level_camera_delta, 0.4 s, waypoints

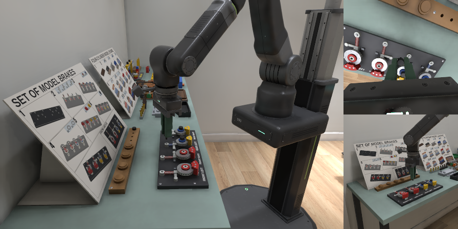R -17 324 639, -1 100 1, -43 -1 90, 15. Base. Camera 405, 0 38 92, 100 0 0

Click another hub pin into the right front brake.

R551509454499524499485 B500500500
